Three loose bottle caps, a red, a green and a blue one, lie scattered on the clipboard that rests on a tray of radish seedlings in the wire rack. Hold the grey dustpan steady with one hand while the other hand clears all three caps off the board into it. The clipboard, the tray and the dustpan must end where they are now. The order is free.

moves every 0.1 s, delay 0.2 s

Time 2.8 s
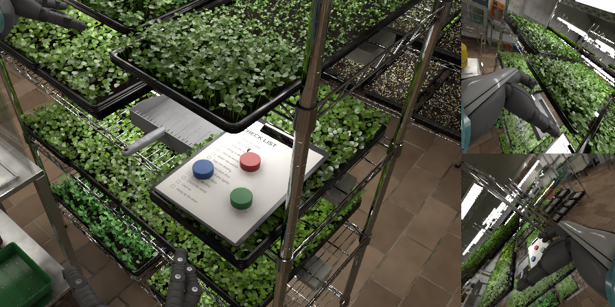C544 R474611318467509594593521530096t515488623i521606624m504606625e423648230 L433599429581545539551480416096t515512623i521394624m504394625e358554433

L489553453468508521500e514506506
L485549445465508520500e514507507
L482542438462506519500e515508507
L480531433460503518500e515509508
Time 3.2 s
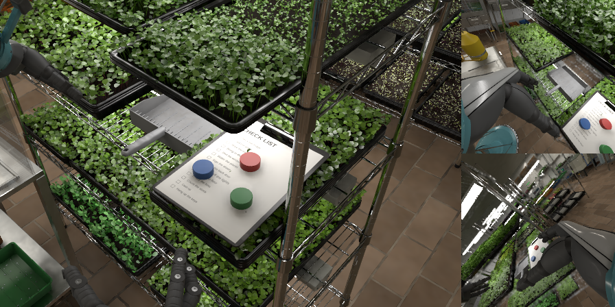C544 R474611319467509594593521530096t515488623i521606624m504606625e423648230 L430624412564576504550462422096t515512623i521394624m504394625e364555434

L482519429458500516500e516510508
L486507428457497514500e516511509
L493495431457492512500e516513509
L501485437459487510500e515514509
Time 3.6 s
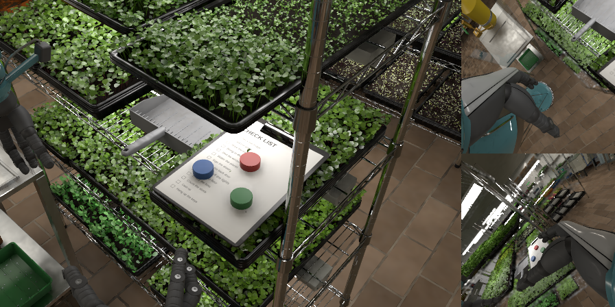C544 R474611319467509594593521530096t515488623i521606624m504606625e423648230 L421638381543578455560438450096t515512623i521394624m504394625e371558436

L511478446462483509500e515514509
L521476457465479509500e516515509
L530477470469475508500e514515509
L535482482473472508500e512515508
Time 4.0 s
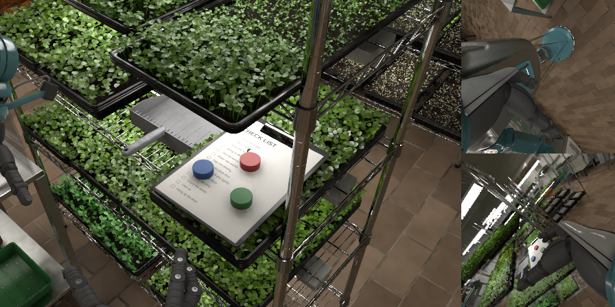C544 R474611319467509594593521530096t515488623i521606624m504606625e423648230 L421632352545548424575434503096t515512623i521394624m504394625e378563439

L538489493478471509500e512516508
L539497503484471511500e512516507
L538505511489471512500e511515506
L533513516493472512500e510514506
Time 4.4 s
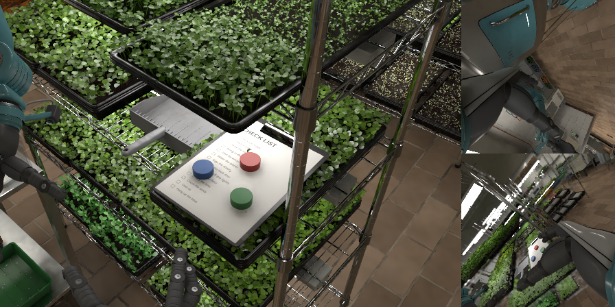C544 R474611319467509594593521530096t515488623i521606624m504606625e423648230 L437623343570526433570455556096t515512623i521394624m504394625e384569442

L526519520496474513500
L519522521499477514500
L514524521501480513500e506510503
L509524520502483513500e505511504
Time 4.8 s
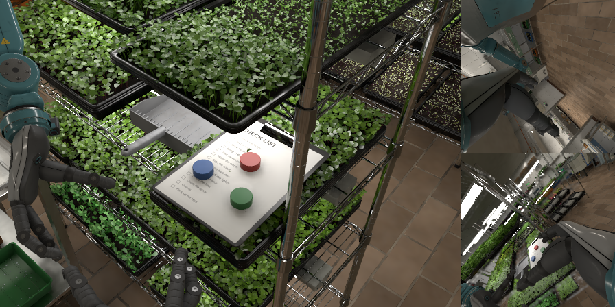C544 R474611318467509594593521530096t515488623i521606624m504606625e423648230 L452629351586535463547475585096t515512623i521394624m504394625e388575444

L504523518503486512500e504508503
L500519515503489511500e503505502
L498516511503492509500e503505502
L498512508502494506500
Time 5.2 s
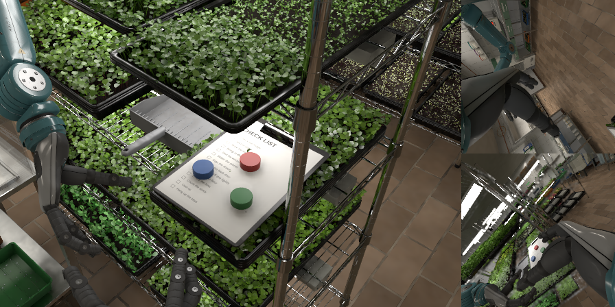C544 R474611319467509594593521530096t515488623i521606624m504606625e423648230 L456640361585552487527479594096t515512623i521394624m504394625e390578445

L499507505501496504500
hold
L500500500
hold
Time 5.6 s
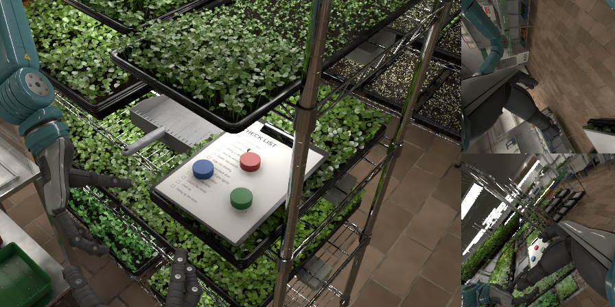C544 R474611319467509594593521530096t515488623i521606624m504606625e423648230 L455646365579561497520479596096t515512623i521394624m504394625e391580446

hold
Re499497496
Re498486486
Re497476479
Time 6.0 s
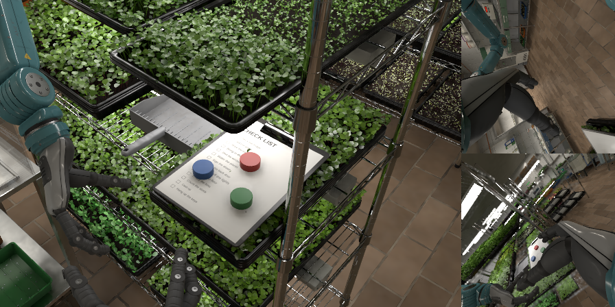C544 R474611319467509594593521530096t515488623i521606624m504606625e423648230 L455646365579561497520479596096t515512623i521394624m504394625e391580446

Re496472478 L500500500
Re496472480
Re496472483
Re497473487
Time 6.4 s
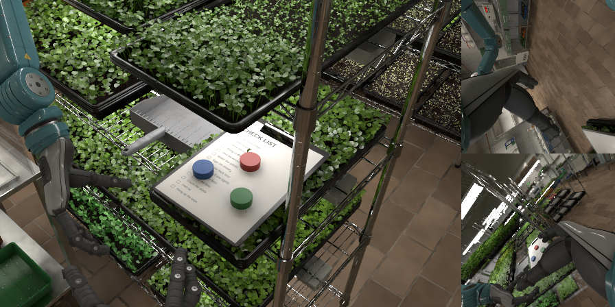C544 R474611319467509594593521530096t515488623i521606624m504606625e422640222 L455646365579561497520479596096t515512623i521394624m504394625e391580446

Re497474489
Re497475491
Re497475492
Re497478494
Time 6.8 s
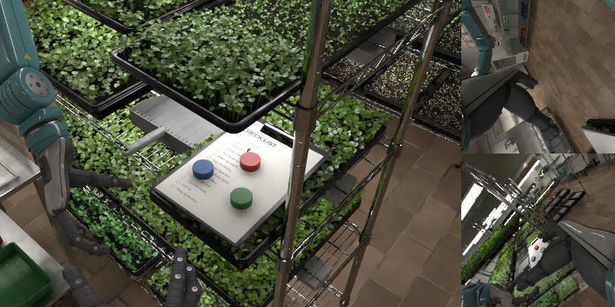C544 R474611319467509594593521530096t515488623i521606624m504606625e420628216 L455646365579561497520479596096t515512623i521394624m504394625e391580446

Re498479496
Re498479497 Lm500501500
R499504504500500502500t500506501i500494501m500494500 L501502504500499501500t500494501i500506501m500506500
R498509510501500506500t500511501i500489501m500488500e504496504 L502503509499497501500t500489501i500511501m500512500
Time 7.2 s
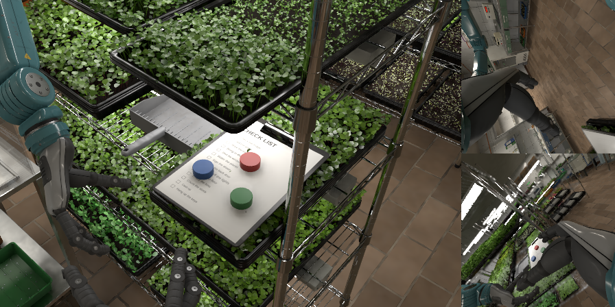C544 R474611319467509594593521530096t515488623i521606624m504606625e419618213 L455646365579561497520479596096t515512623i521394624m504394625e391580446

R497515517503499510500t500511501i500488501m500488500e508501508 L503505514499495501500t500488501i500512501m500512500
R497518522504498513500t500512500i500488500m500488500 L503506518498493502500t500487500i500512500m500512500
R496522526504498515500t500512500i500489500m500488500 L504507521498492502500t500488500i500511500m500512500
R495524527504499517500t500504500i500501500m500497500 L505508523498492502500t500489500i500511500m500511500
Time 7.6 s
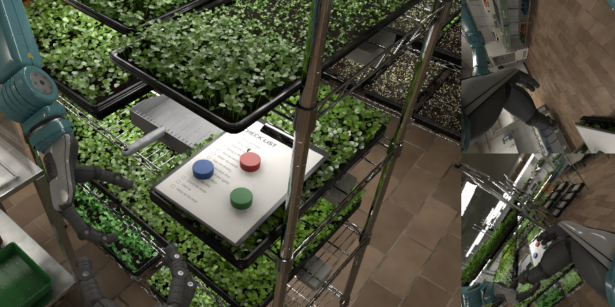C544 R473615324466503594590530532080t515499624i521594626m504595625e421615215 L456647369578562500515480597079t515501624i521406626m504406625e390581447

R494525528503499518500t500510500i500495500m500496500 L505508524498491502500t500491500i500505500m500503500
R494524528503498518500t500502500i500497500m500497500 L504508524498491502500t500499500i500501500m500501500
R494524528503498518500t500504500i500497500m500495500 L503508525498491503500t500497500i500503500m500502500e487514511
R493524528503499518500t500501500i500500499m500499500 L504508524497491503500t501486498i500511499m500507499e487514511
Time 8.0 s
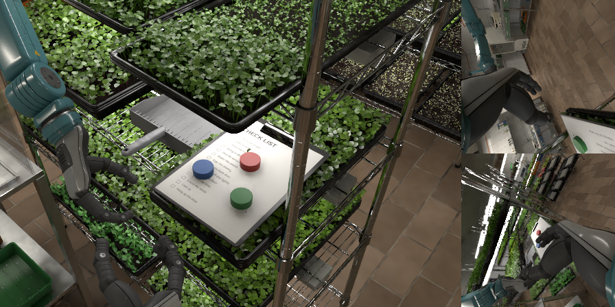C544 R471625336465488593579550536063t515509625i521587626m504587625e426619221 L458651380576565508503484599056t515488624i521417626m504416625e385586452

R492523527503499518500t501514499i500492500m500496500 L503508524497491502500t500499500i500501500m500502500
R492523527503498518500t500501500i500498500m500498500 L503509524498491502500
R492522527502498518500t500506500i500495500m500496500 L502508523498491502500
R492521526501498518500t499494500i500502500m500501500 L502508523498492502500
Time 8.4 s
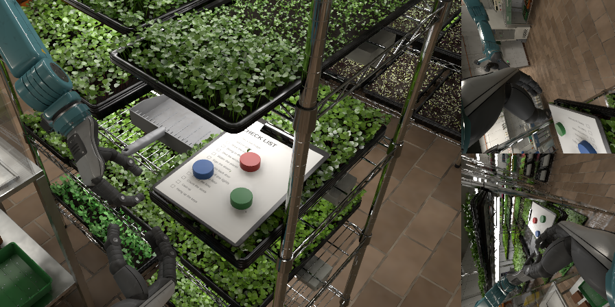C544 R468635348467474591561567541050t516517624i521581625m504583625e431625230 L459655391572568515490488599046t516482624i521422625m504420625e380592456

R491521525501498518500m500501500 L502508523498492502500
R490520525501498518500 L501508522497492502500
R490520525501499518500 L501508522497491503500
R490520524501499518500 L501508523498491503500
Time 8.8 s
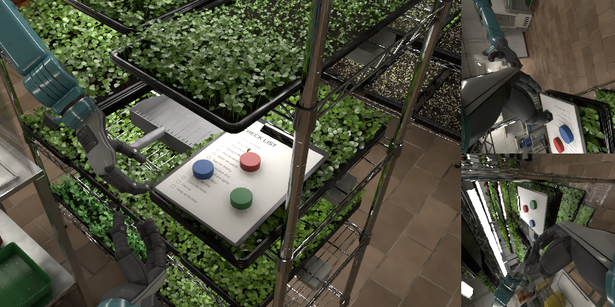C544 R465644359473464589539580545054t515513624i521582626m504582625e435632240 L460658401567571522478491597053t515487624i521419626m504418625e374597459

R490519524501498518500 L500508522498492502500
R490519523500498518500 L499508521497492502500
R489518523500499518500 L499508521497492502500
R488517523499499518500 L499508521498493502500
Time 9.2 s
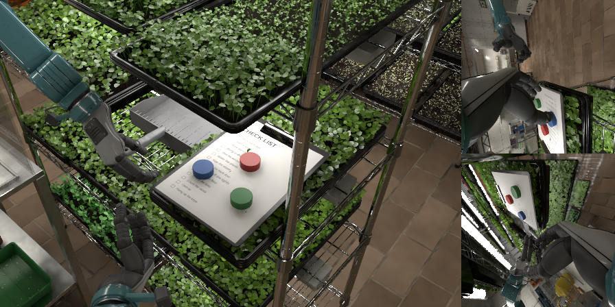C544 R461652370482456588515587547055t515512624i521582626m504582625e436639249 L460662411562574527467494594053t515487624i521419626m504418625e370601461

R488517522499498518500e501506522 L499508521498493502500
R488516522499498518500 L498508521497492503500
R488516522499499518500 L498508521497492503500
R487515521499500518500 L498507520497493502500
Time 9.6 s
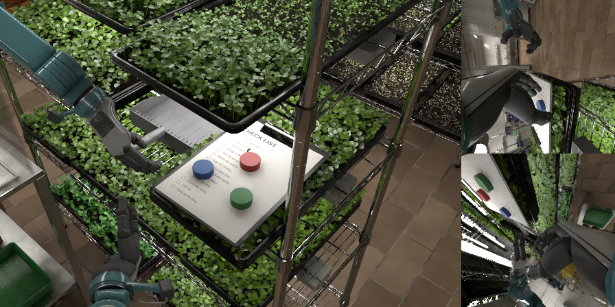C544 R456659379492453588489588547055t515512624i521582626m504582625e436643259 L459666420556577530456496590053t515487624i521419626m504418625e365606463

R487515521498500518500 L498507520498493502500
R487515521498499519500 L497507519498493502500
R487514520498499519500 L497507519497493502500
R487513520497500518500 L497507519497494502500
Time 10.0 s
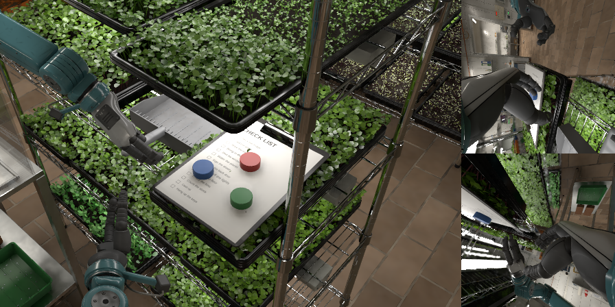C544 R451666389505454589465582545055t515512624i521582626m504582625e435647268 L458669429549581533447498585053t515487624i521419626m504418625e360611464

R486513520497500518500 L496507518498494503500
R486513519497501518500 L496507518498494503500
R487512519497501518500 L496506517497494502500
R487512519497501518500 L496506517497494502500
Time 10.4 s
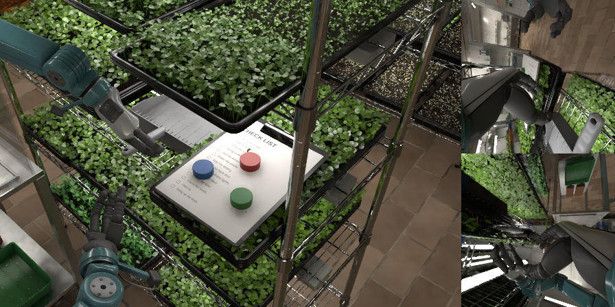C544 R446672398516460590443571542055t515512624i521582626m504582625e433651277 L456672437543584534439499579053t515487624i521419626m504418625e356617464

R486512519497502518500 L496506517498495502500
R486512519496503517500 L496505516498495502500
R486512519496503517500 L495505515497495503500e496506499
R486511519496503518500 L495505515497495503500e497504499
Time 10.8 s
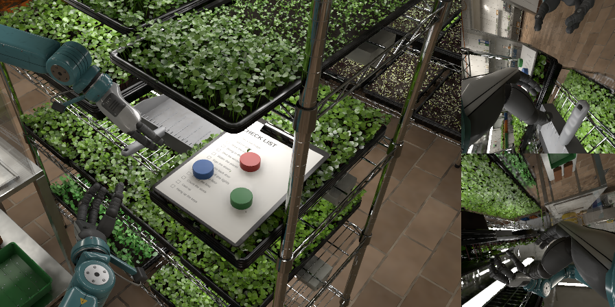C544 R440678406528470591427555541055t515512624i521582626m504582625e430654285 L454675444538586533433501574053t515487624i521419626m504418625e353623463

R486510519496504518500 L496504515498496502500e497504499
R487510519496505517500 L496504514498496502500e498504499
R487511519496506517500 L495504513498496503500e497502500
R487511519496506517500 L496502512498497502500
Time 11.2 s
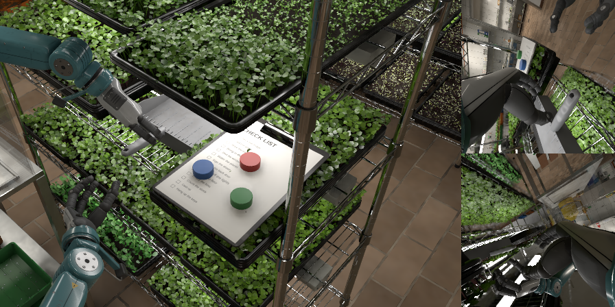C544 R435683415540484590417536543055t515512624i521582626m504582625e426656293 L452677451532589532428501569053t515487624i521419626m504418625e351625463

R489510518496506515500 L497502511498498502500
R490508517497506513500 L498501509498498502500
R492507513498505510500 L498501507499499502500
R495505509498504507500 L499501504499499501500
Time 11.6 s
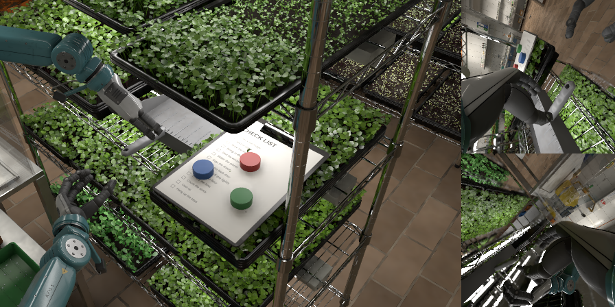C544 R430688422548498587414520548055t515512624i521582626m504582625e420658301 L451678455528591531425501566053t515487624i521419626m504418625e350626463

R497503505499503504500 L499500503
R498502503499502502500 L499500502
R499501502 L500500501500500501500
R500500501500500501500
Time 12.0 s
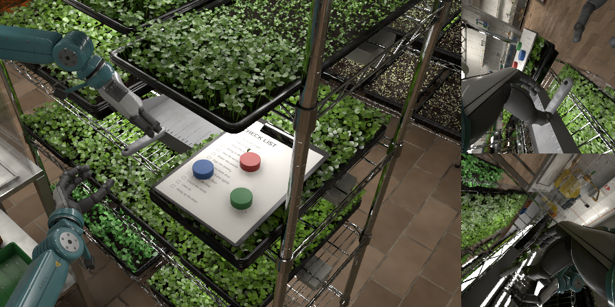C544 R428691426554507584416511553055t515512624i521582626m504582625e416660305 L450679458526592530424501565053t515487624i521419626m504418625e350626463

hold
hold
L500501500i500501500m500501500
L502509501t500496500i500505500m500505500
L504517502
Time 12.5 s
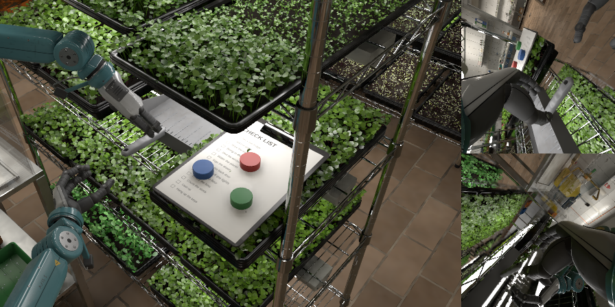C544 R428691427554508584416510553055t515512624i521582626m504582625e415660306 L450679458525592530424500565053t515487624i521419626m504418625e350626463

L505523504i500502500m500501500
L505524506500499500500t500492499i500505499m500502499
L505520506t500499500i500502500m500501500e519475501
L504514505t500495499i500505499m500503499e518478500
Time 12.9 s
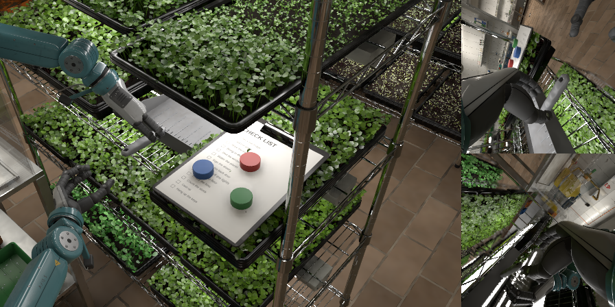C544 R428691427554508584416510553055t515512624i521582626m504582625e415660306 L451685459525592530424500565046t515484624i521423626m504422625e353622463

L502507503t500503500i500498500m500501500e510488500
Le503496500
Lm500499501
Lt500498500i500502500m500502500
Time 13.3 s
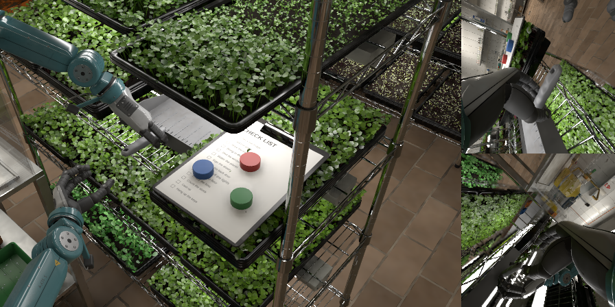C544 R428691426554508584416510553055t515512624i521582626m504582625e415660306 L453692461525592530424500565039t515480624i521427625m504424625e360614464

Lt500495500i500504500m500504500
Li500504500m500505500
Lt500496500i500504500m500504500
Lt500497500i500504500m500504500
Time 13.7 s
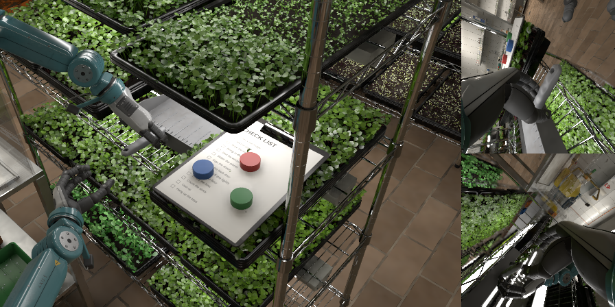C544 R428691426554508584416510553055t515512624i521582626m504582625e415660306 L453691461525592530424500565040t515480624i521426625m504426625e360614464

Lt500497500i500504500m500504500
Lt500497500i500504500m500504500
Lt500497500i500504500m500504500
Lt500497500i500504500m500504500
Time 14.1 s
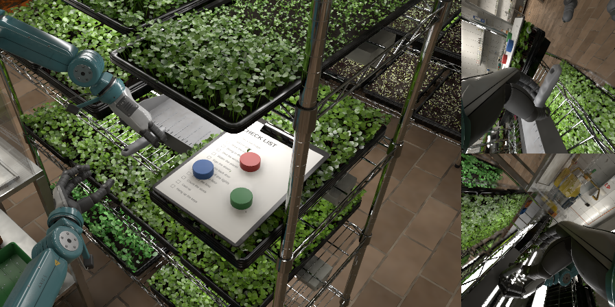C544 R428691427554508584416510553055t515512624i521582626m504582625e415660306 L453691461525592530424500565030t516476624i521431625m504431625e360614464

Lt499497500i500504500m500504500
Lt499496500i500504500m500504500
Li500504500m500505500
Lt500501500i500504500m499500500
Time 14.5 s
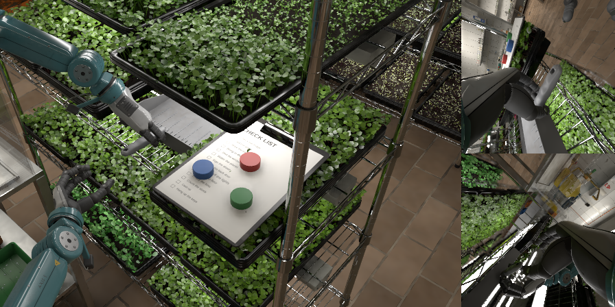C544 R428691426554508584416510553055t515512624i521582626m504582625e415660306 L453691461525592530424500565022t515473624i521435625m504435625e360614464

Lt501495499i500502499m500501499
Lt501488497i500505498m500502498
Lt502483495i500508497m500505498
L499500499
R500501499 L496500495500499500500i499509497
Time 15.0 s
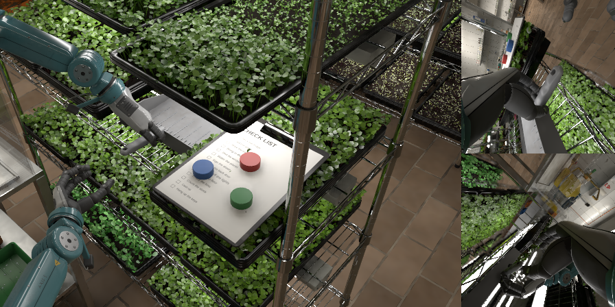C544 R428691427554508584416510553055t515512624i521582626m504582625e415660306 L453691461525592530424500565018t515471624i521438625m504437625e360614464

L493500490t501486496m501506498
R499502499 L490500485499498500500e475537497
R499502499 L487500481500497500500e473541495
R500502498 L485500477500496500500
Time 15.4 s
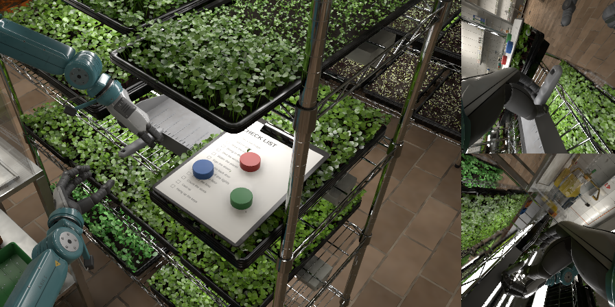C544 R428691426554508584416510553055t515512624i521582626m504582625e415660306 L451691459525592530423500564017t515470624i521438625m504438625e357617464

L482500476500495500500
R500500499 L481500475500495500500
R499501500t500503500i500497500m500497500 L481500475500496500500
Rt500505500i500495500m500495500 L483500477500497500500
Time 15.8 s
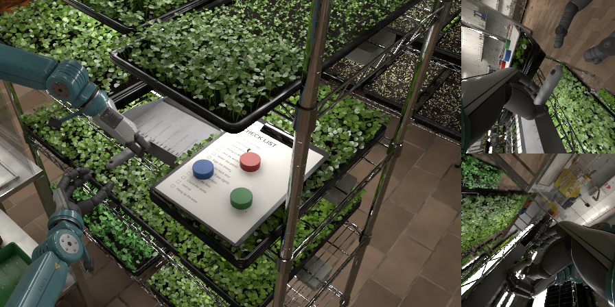C544 R428692426554508584416510553055t515512624i521582626m504582625e415660305 L445691449523592531420500559017t515470624i521438625m505438625e346632461

Ri500495500m500495500 L486500480500497500500
Ri500499500m500499500 L489500485500497500500
Rt501507499i500496499m500498499 L491500489
Rt500501500i500498500m500499500 L495500493
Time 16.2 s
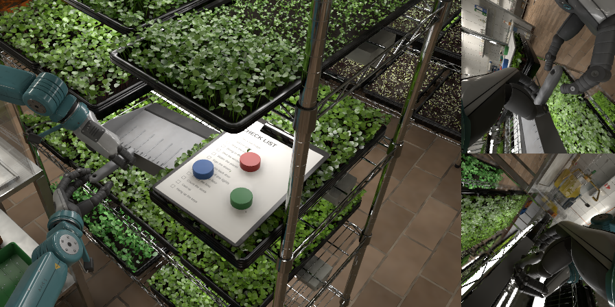C544 R428692426554508584416510553048t515516624i521578626m504578625e415661305 L437691440522592533416500555017t515470624i521438625m505438625e339640457

Rt500506499i500495499m500497499
Rt500498500i500501500m500499500
Rt500501500i500498500m500498500 Lt502489497i500507498m500504499
Rt500502501i500497501m500496501 Lt500496499i500502499m500501499
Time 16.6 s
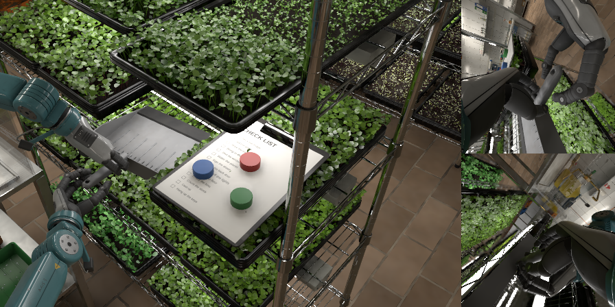C544 R428692426554508584416510553040t515520624i521574625m504576625e415661305 L435691437521592533416500554017t515470624i521438625m505438625e337642456

Lt500501500i500499500m500499500
Rt500504500i500495500m500495500 Lt500501500i500499500m500499500
Rt500504500i500494500m500494500 Lt500502500i500498500m500498500
Rt500504500i500494500 Lt500502500i500498500m500497500
Rt500504500i500494500m500495500 Lt500506500i500494500m500494500
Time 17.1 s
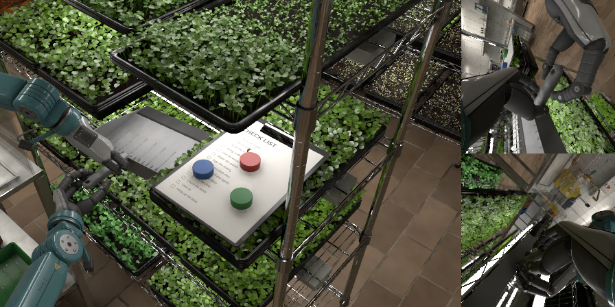C544 R428692426554508584416510553034t515523624i521571626m504572626e415661305 L435691437521592533416500554020t515472624i521437625m504436625e337642456

Rt500504500i500494500m500495500 Lt500511500i500489500m500489500
Rt500504500i500499500m500495500 Lt500511500i500488500m500489500
Rt500504500m500495500 Lm500492500
Rt500499500m500494500
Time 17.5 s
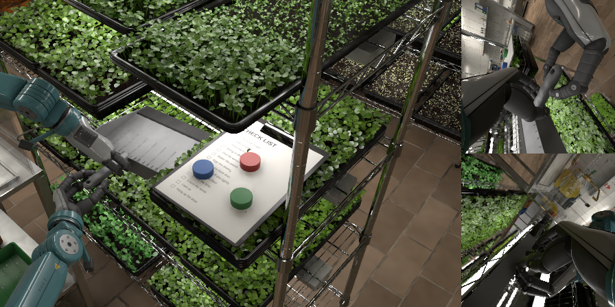C544 R428692426554508584416510553022t516527624i521564626m504565626e415661305 L435691437521592533416500554032t515477624i521431625m504430625e337642456

Rt500502499i500496499m500499499
Rt500509498i500492498m500498498
Rt501516496i500489497m500497498
Rt501517495i499490497m500495498
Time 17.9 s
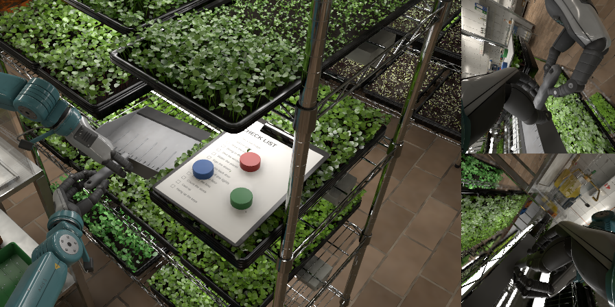C544 R428692426554508584416510553020t516527625i521564626m504561626e415661305 L435691437521592533416500554047t515485624i521422625m504422625e337642456

Rt501510497i499494498m500496499
Rm500495498
Rt503510497m500493497
Rt503512497i500496499
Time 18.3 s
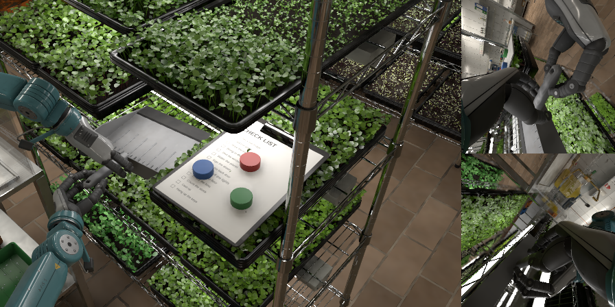C544 R428692426554508584416511553014t514531624i521558624m504563626e415661305 L435691437521592533416500554048t515485624i521422625m504422625e337642456

Rt503513497i500495499m501492497 L501499500500499500500t500502500i500497500m500497500
Rt503514496 L505492499499498499500t500508500i500492500m500492500
Ri499495498m501491497 L511483497497498498500t500509500i500491500m500491500
L518475494496497497500
L524471492496496496500
Rt503514496m500490496 L526474489496496496500
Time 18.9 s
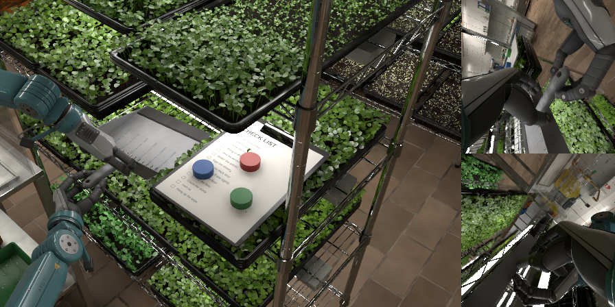C544 R428692426554508584416511553013t515532624i521557624m504563626e415661305 L437688436522592531415503552060t515491624i521416625m504415625e339641457

L526478488497497497500
L525481489498497497500
L522485491
L519489492499499498500
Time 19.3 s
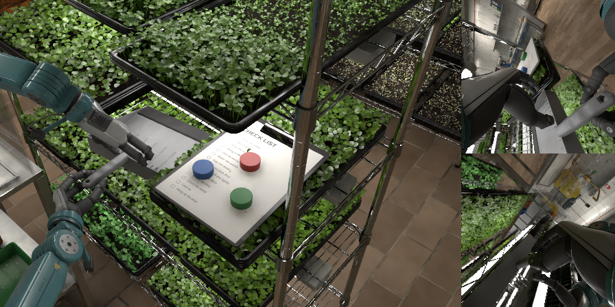C544 R428692426554508584416511553013t515532624i521557624m504563626e415661305 L448677431525593528412510547066t515494624i521413625m504413625e350634461

L518492492500499498500
L518493491501499498500e520537489
L519492490e523531488
R500499499 L528492486502500498500
